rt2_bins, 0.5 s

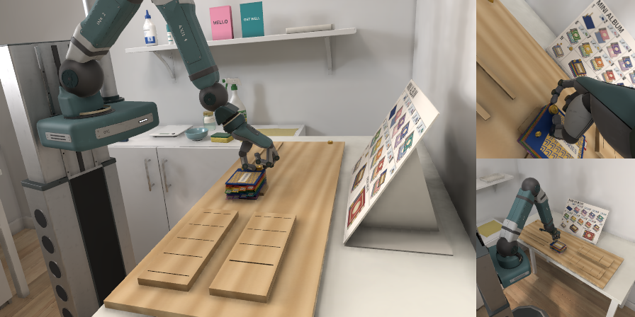R 498 176 56, -5 -2 -100, 94 35 -5, 7, tips 9 32 106, 28 62 108, 6 45 69. Base. Camera 992 -650 414, -53 79 -31, 84 53 -9

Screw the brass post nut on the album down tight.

0 128 128 128 128 128 128 255 137 136 126 122 119 125 128 128 128 128 128 128
